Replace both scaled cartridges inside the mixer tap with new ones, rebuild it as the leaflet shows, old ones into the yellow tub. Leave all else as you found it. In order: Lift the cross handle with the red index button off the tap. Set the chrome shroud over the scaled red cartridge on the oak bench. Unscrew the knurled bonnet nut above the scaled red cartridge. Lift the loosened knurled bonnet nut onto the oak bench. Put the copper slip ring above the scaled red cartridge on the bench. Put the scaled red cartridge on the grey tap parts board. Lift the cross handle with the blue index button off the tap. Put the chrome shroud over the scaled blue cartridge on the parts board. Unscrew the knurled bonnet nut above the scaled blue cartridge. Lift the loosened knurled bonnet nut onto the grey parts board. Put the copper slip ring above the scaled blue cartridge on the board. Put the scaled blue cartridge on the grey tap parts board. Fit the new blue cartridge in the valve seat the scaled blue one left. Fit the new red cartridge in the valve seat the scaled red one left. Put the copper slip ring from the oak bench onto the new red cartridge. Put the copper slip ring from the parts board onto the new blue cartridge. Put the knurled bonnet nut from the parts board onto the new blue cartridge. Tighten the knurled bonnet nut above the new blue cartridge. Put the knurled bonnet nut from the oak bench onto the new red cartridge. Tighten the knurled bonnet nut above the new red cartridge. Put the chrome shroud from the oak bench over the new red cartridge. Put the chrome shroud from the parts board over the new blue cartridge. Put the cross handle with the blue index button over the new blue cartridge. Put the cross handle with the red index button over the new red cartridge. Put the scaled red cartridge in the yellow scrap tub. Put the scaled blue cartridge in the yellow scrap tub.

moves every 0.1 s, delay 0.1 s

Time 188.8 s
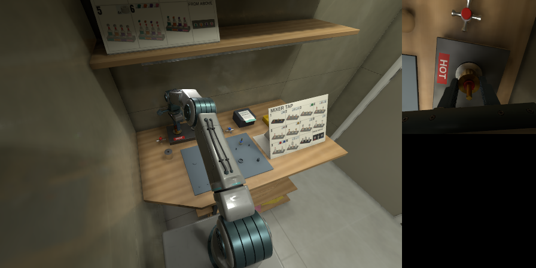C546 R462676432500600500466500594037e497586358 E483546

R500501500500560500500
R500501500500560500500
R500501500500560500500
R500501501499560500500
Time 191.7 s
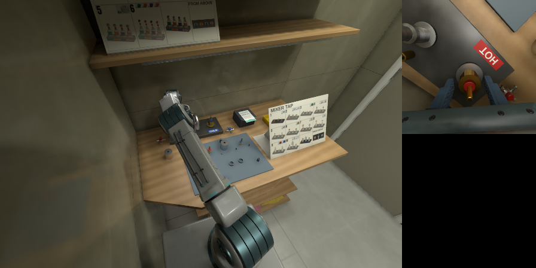C546 R462676432500600500473500404054e479588350 E483546

R501500500500442500500
R500500500500440500500
R500500500500440500500
R500500500500441500500
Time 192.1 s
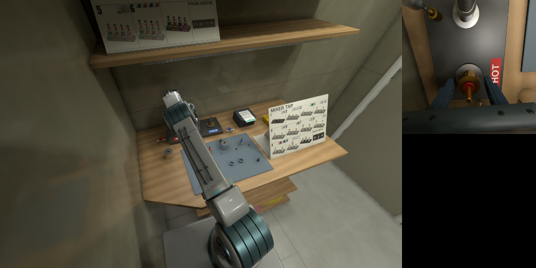C546 R462676432500600500551500414054e483587352 E483546

R500500500500441500500
R500499500500440500500
R500499500500440500500
R500500500500440500500
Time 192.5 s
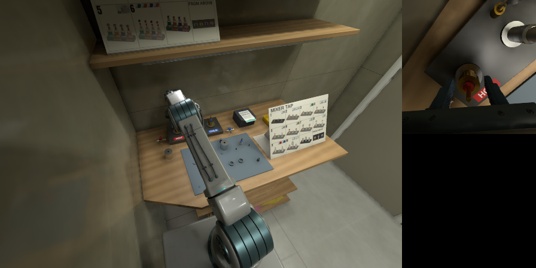C546 R462676432500600500598500479054e487586353 E483546

R501500499500440500500
R500500500500440500500
R500500500500441500500
R500501500500441500500
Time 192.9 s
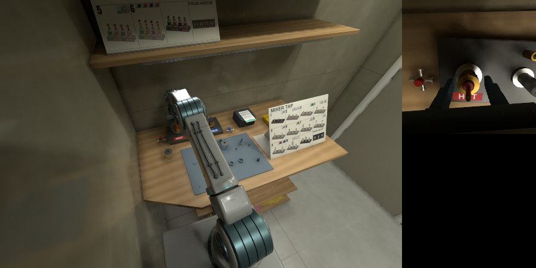C546 R462676432500600500582500558054e491585355 E483546

R501500500500440500500
R500499500500440500500
R500500500500440500500
R500500500500440500500
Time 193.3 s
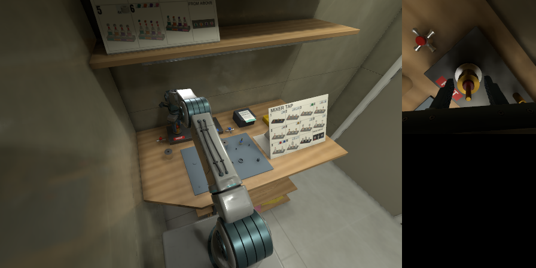C546 R462676432500600500513500599054e495586357 E483546

R501500500500440500500
R500499500500441500500
R500500500500442500500
R500499500500446500500
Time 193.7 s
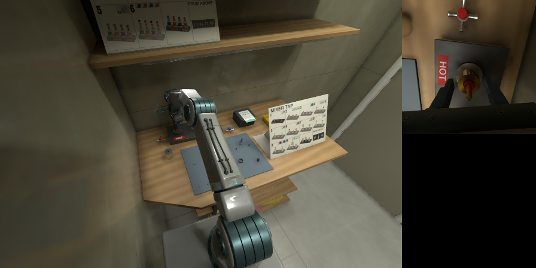C546 R462676432500600500436500577054e500587358 E483546

R501500500500457500500
R500500500500470500460
R500500501500485500460
R500500500500494501460
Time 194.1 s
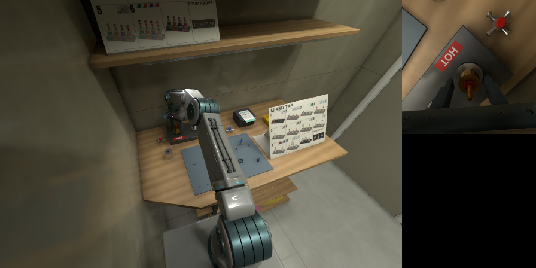C546 R462676432500600500409501541037e502587359 E483546

R500500500500499500490
R500500500500502500490
R500500500500513500490
R500500500500525500500
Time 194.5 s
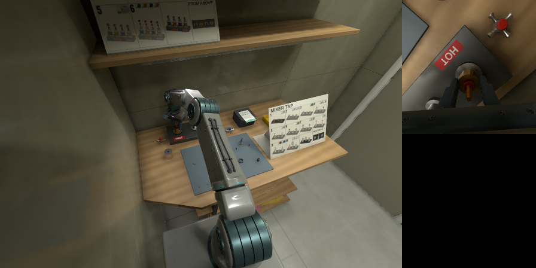C546 R462676432500600500411500546037e501587359 E483546

R500500500500540500500
R500500500500551500500
R500500500500558500500
R500500500500559500500
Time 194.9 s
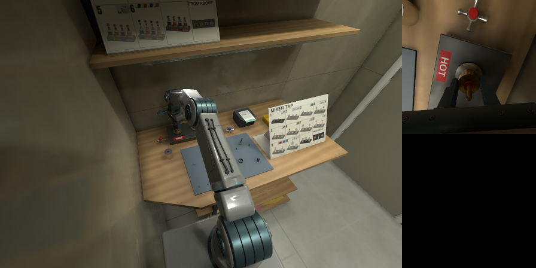C546 R462676432500600500456500590037e498586358 E483546

R500500500500560500500
R500500500500560500500
R500500500500560500500
R500501501499560500500
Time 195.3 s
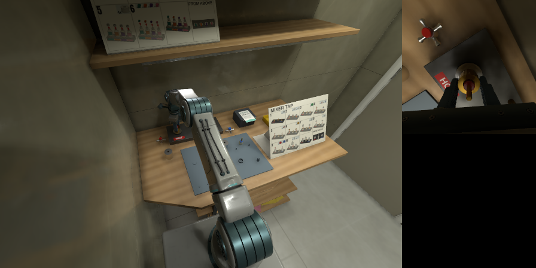C546 R462676432500600500537500593037e495585356 E483546

R500501501499560500500
R500501501499560500500
R500501501500560500500
R500501501500560500500
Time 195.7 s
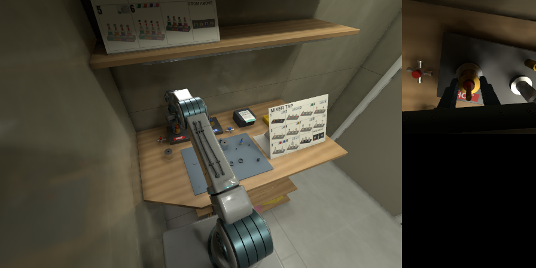C546 R462676432500600500593500536037e490585355 E483546

R500501502500560499500
R500500502500560499500
R501500502500560499500
R501500502500560499500e487504495
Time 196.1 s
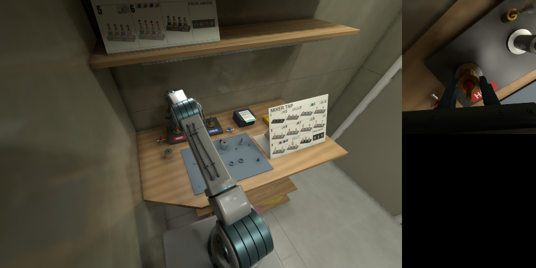C546 R462676432500600499590500456037e486586353 E483546

R501500502500560499500
R501500502500559499500
R501500502500559499500
R501500501500560499500
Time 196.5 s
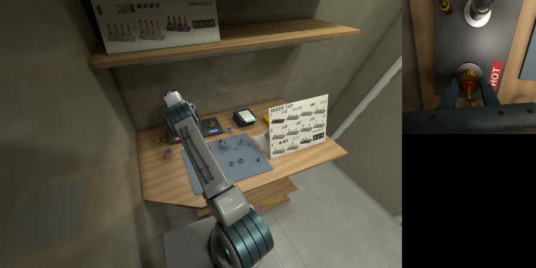C546 R462676432499600500529500404037e482587352 E483546

R502500501500559499500
R502500501499555499500
R502500501499543499500
R501500501499530499500
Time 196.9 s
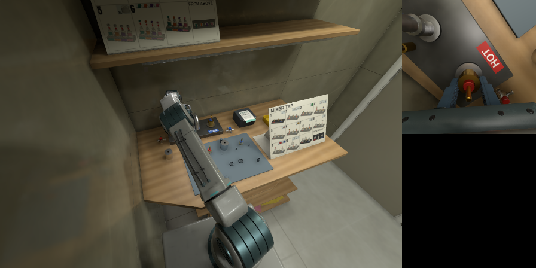C546 R462676432500600500458500409038e479589350 E483546

R501500501500516500500
R501500501500507500500
hold
hold
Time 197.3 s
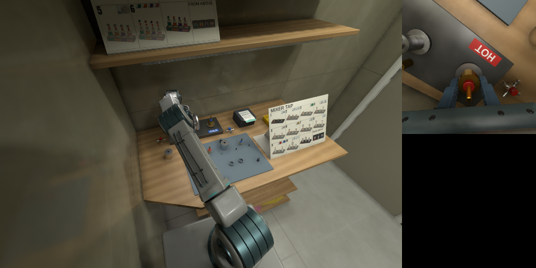C546 R462676432500600500446500416037e478590350 E483546

R501500501500501500517
hold
hold
hold
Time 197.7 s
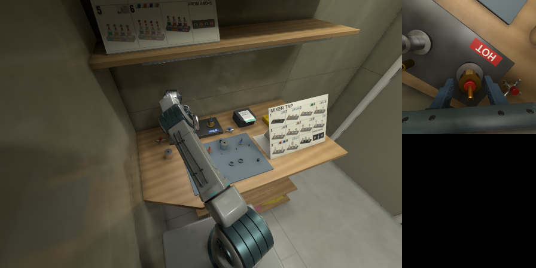C546 R462676432500600500445500416054e479590350 E483546

R500498499
R501488499
R500476500
R500466500
R499464498500497500500
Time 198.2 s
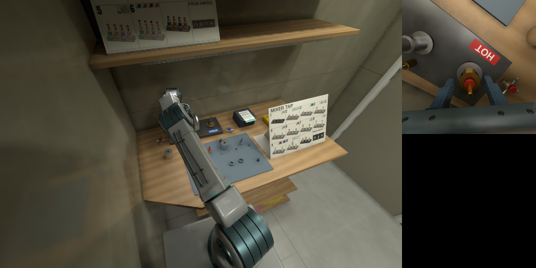C546 R462670432500600500445500416054e479586349 E483546

R499470490500486500500
R497479479500472500508
R495490468500457500500
R493498462500447500500
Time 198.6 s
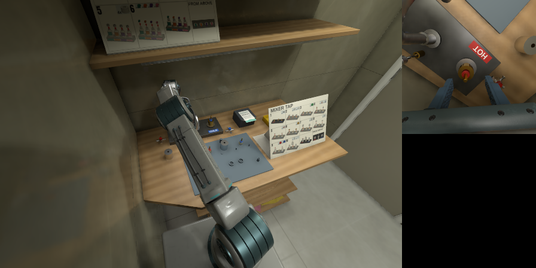C546 R461660427500600500468500405062e479574343 E483546

R493506461500442500500
R493510463500440500500
R493514466500439500500
R493515468500439500500
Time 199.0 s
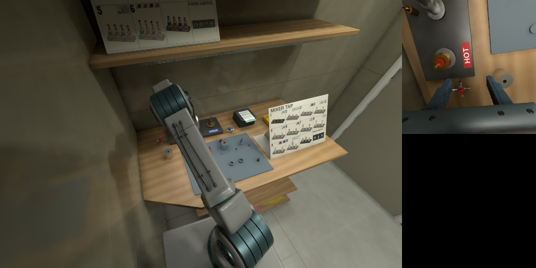C546 R458662412500600500546500411062e480562336 E483546

R494518468500440500500
R494520468500440500500
R493522467500442500500
R494522468500446500500
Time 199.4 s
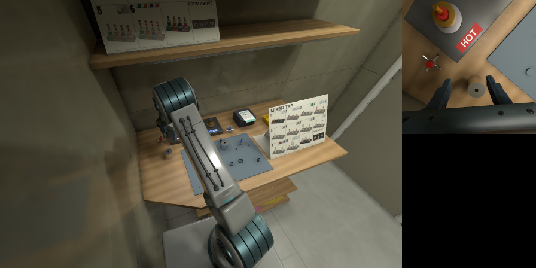C546 R456670399500600500597500474062e484557335 E483546

R495519472500458500500
R497514479499472500500
R498508489499486500500
R500503496
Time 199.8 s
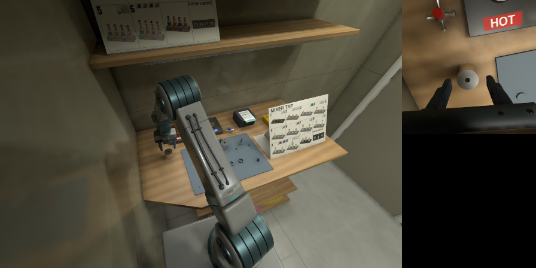C546 R454677389500600500596500526062e486556335 E483546

hold
R501499500500500500500
hold
R500506500
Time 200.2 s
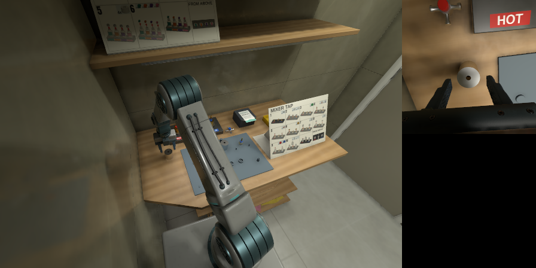C546 R454677388500600500596500528062e486556335 E483546

R500516500
R500523501
R499521501
R500514500
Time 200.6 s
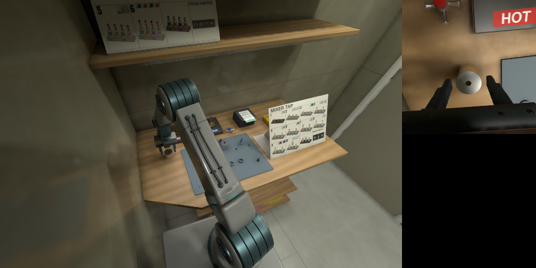C546 R454684389500600499596500528062e484561338 E483546

hold
R500501500501500500460
R500500500500500500460
R500500500500500500460
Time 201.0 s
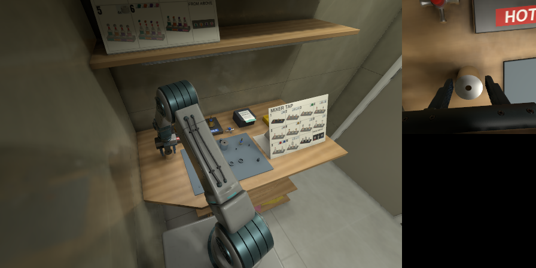C546 R454686389500600500596500528046e484562338 E483546

R501500500500500500490
R501496502500500500490
R501489506500500500490
R501478515
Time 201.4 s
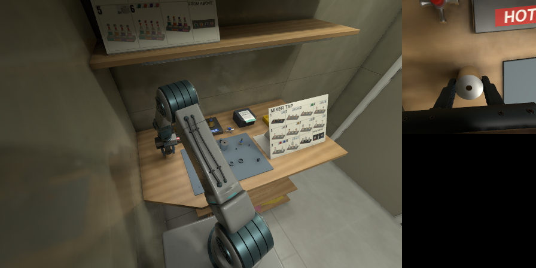C546 R454684390500600500596500528046e485561338 E483546

R503467526
R504458537
R505453543
R507453545
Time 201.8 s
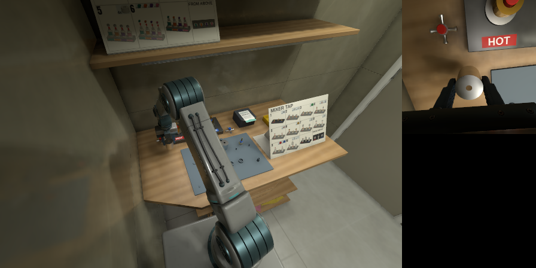C546 R455669402500600500596500528046e489559339 E483546

R509455547
R511462550
R513472553
R512487547
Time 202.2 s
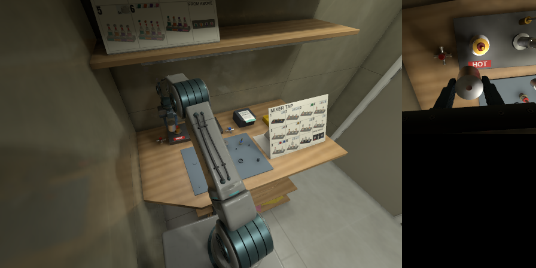C546 R459653422500600500596500528046e492566346 E483546

R510501535
R505507519
R502505508
hold
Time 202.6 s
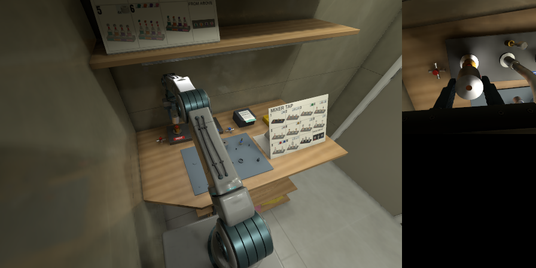C546 R462654432500600500596500528046e493576352 E483546

R500499500
hold
R500501500
R500510500
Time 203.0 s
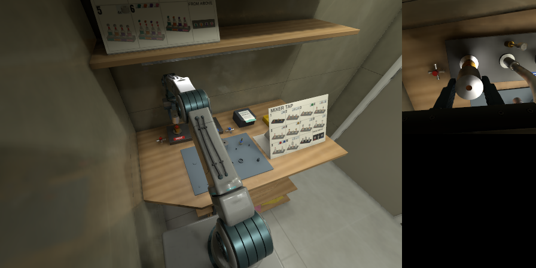C546 R462654432500600500596500528046e493576352 E483546

R500520500
R500527500
R500528500
R500524499
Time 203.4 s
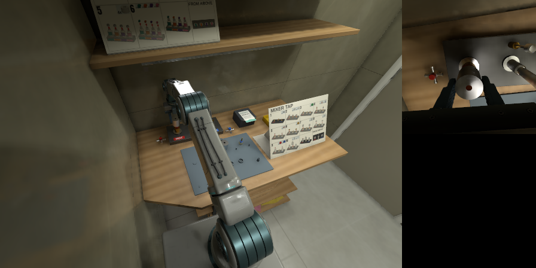C546 R462665432500600500596500528046e493579353 E483546

R500520499
R500519500
R500519500
R500517500
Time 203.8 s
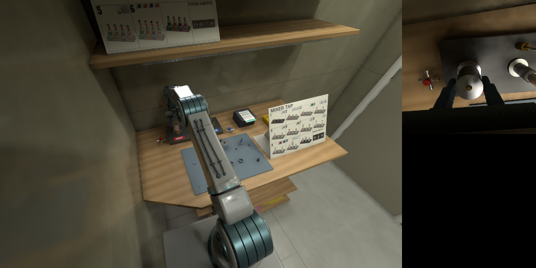C546 R462672432500600500596500528046e492583355 E483546

R500512500
hold
hold
hold
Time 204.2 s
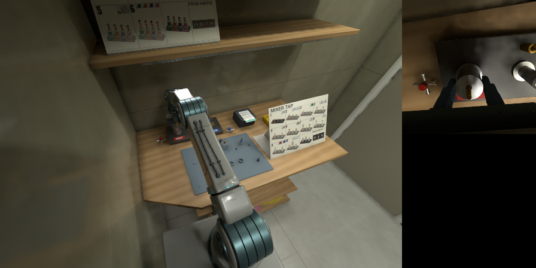C546 R462675432500600500596500528046e492585355 E483546

R500500500500500500517
hold
hold
hold
R501498499
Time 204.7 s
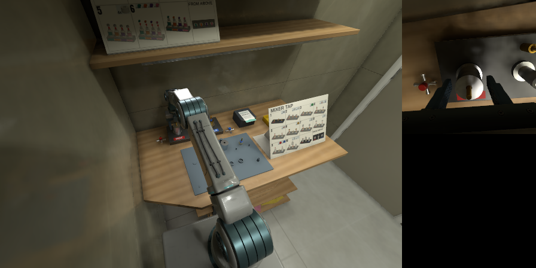C546 R462675432500600500596500528063e492585355 E483546

R501488499
R500476500
R500467500
R502466497
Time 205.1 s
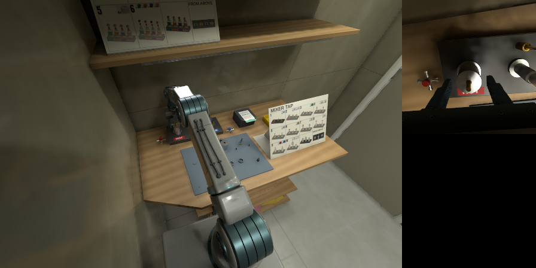C546 R462667432500600500596500528063e492581354 E483546

R508472486
R517481473
R527490460
R536495453
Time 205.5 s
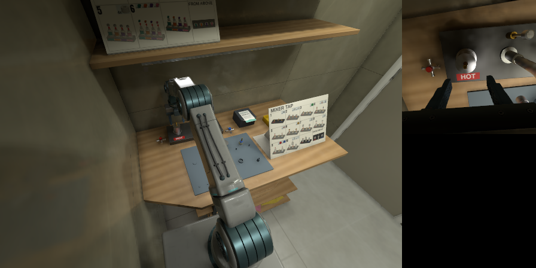C546 R468659423500600500596500528063e496565347 E483546

R543500452
R548503456e520462474
R553508463
R558510471
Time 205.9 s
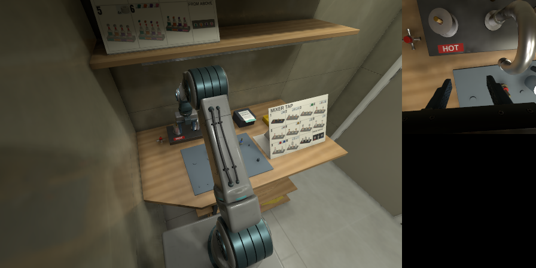C546 R486660405499600501596500528063e505549336 E483546

R562513481
R563515490
R562518498
R562520503
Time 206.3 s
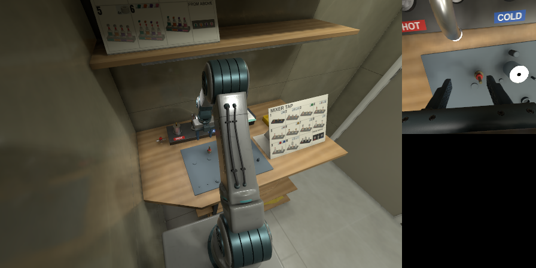C546 R511666400499600500596500528063e517546336 E483546

R560520507
R555520508500500499500
R541516508
R528511506
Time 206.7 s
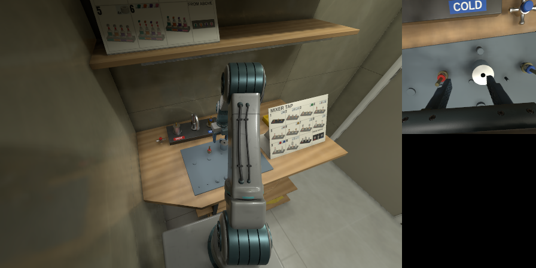C546 R532674402500600500596500528063e527551342 E483546

R514505503
hold
hold
hold
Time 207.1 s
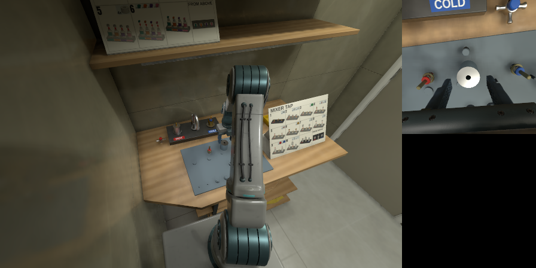C546 R536675403500600500596500528063e529552343 E483546

hold
R500510501
R499521501
R499524500
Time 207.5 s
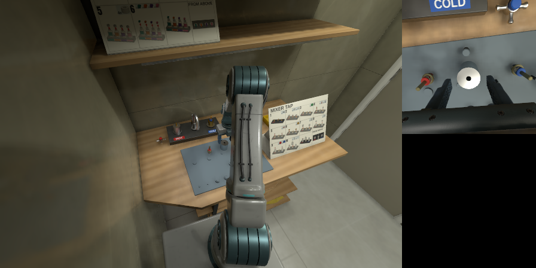C546 R536679403500600500596500528063e529555345 E483546

R500518500
R500509500
R500504500500500500460
R500501500500500500460
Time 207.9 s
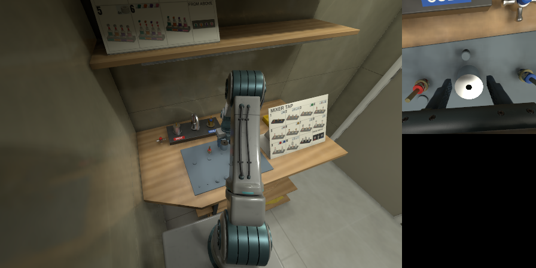C546 R536684403500600500596500528045e530558347 E483546

R500500499500500500460
R500500499500500500490
R500498500500500500490
R500488500500500500490
R500477501
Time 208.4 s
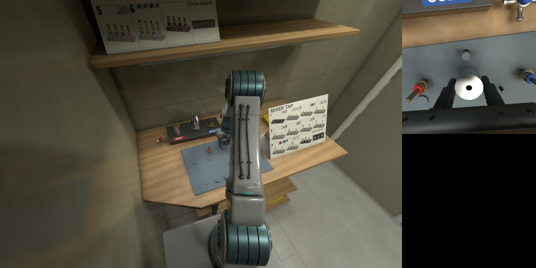C546 R536683403500600500596500528046e530557346 E483546

R500472502
R498474506
R494474519
R489472532
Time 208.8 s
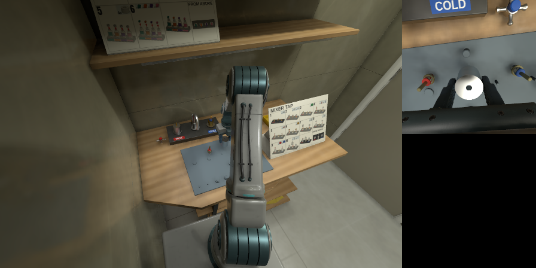C546 R535673405500600500596500528046e529552343 E483546

R484469544
R480468550
R478468553
R477471554
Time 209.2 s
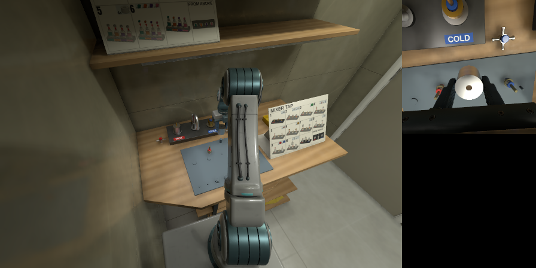C546 R529661423500600500596500528046e525559348 E483546

R476477555
R476485552
R481496539
R487505525
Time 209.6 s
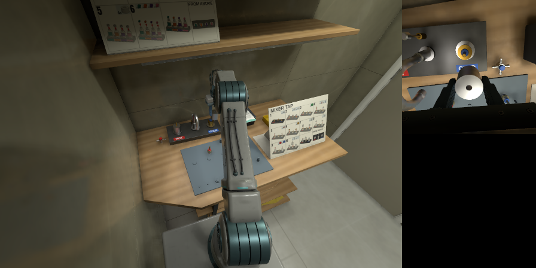C546 R519652443501600499596500528046e521577358 E483546

R495506512
hold
hold
hold
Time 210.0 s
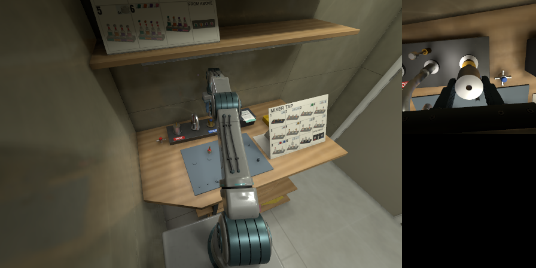C546 R517654448500600500596500528046e520582361 E483546

R500510501
R500520501
R500528500
R499527500
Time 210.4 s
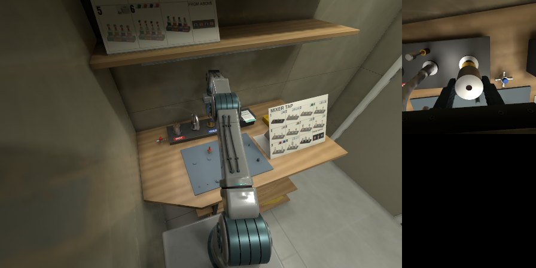C546 R517659448500600500596500528046e520585362 E483546

R499524499
R500520500
R500518501
R500520500
